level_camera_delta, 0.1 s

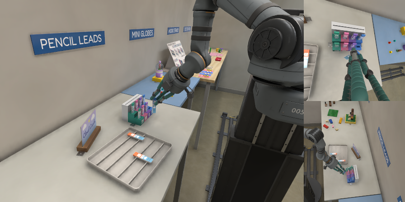R 38 354 771, -45 76 46, -22 -59 77, 23. Base. Camera 1293, 2 43 90, 100 -5 0

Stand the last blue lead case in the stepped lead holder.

R496494527520468499495
